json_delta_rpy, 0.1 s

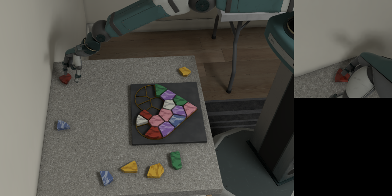R 778 -335 49, 38 34 -86, 37 -91 -20, 35, tips 15 12 125, 15 81 125, 6 43 74. Base. Camera 887 651 1063, -25 -59 -77, -92 39 0

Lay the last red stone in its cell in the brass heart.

{"arm": {"position": {"x": 0.2, "y": 0.0, "z": -3.5}}}
